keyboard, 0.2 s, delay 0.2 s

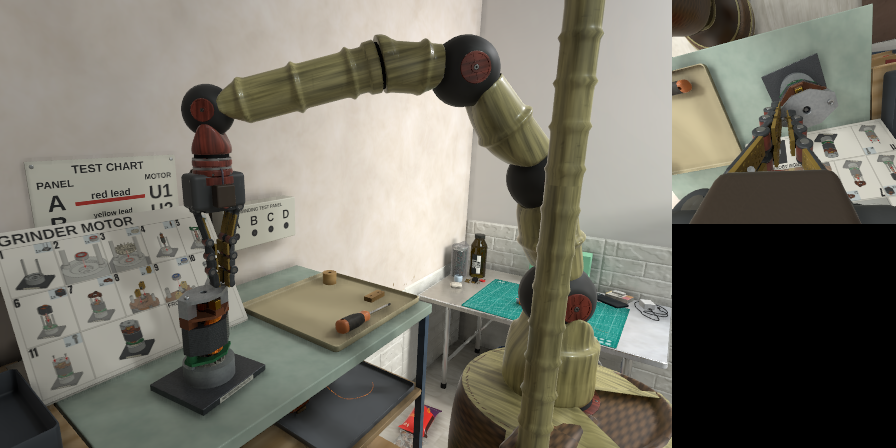R -203 249 688, 0 100 1, -77 1 -64, 8. Camera 440, 0 22 97, 100 0 0

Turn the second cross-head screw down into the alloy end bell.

> a3 e26 j1 x8
